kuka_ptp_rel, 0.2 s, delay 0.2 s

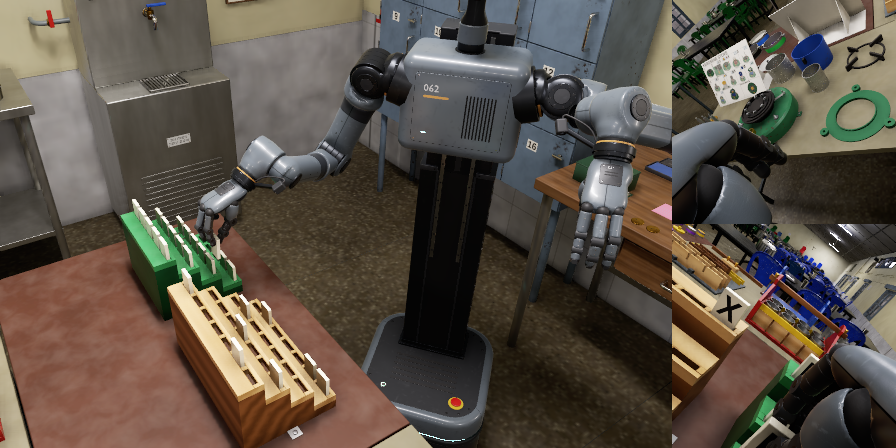R joints -12 23 11 125 -2 -72 36, 475 -471 171, 21 -13 -97, 78 -57 24, 2, tips 16 38 123, 24 56 124, 6 55 124, -13 42 57. L joints 27 82 -7 133 70 -84 51, 519 277 380, 0 0 -100, -100 0 0, 96, tips 17 13 122, 29 -106 123, 6 -107 125, -18 -107 121. Torso joints 712. Camera 1431 130 954, -79 -26 -56, -32 95 1

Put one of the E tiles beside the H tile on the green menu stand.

R: PTP_REL {A1 -5.99, A2 -1.40, A3 3.62, A4 0.45, A5 3.93, A6 5.17, A7 -3.02}
R: GRIP(0.0)
L: PTP_REL {A1 0.10, A2 -0.04, A3 -0.13, A4 -0.11, A5 -0.03, A6 0.02, A7 -0.05}
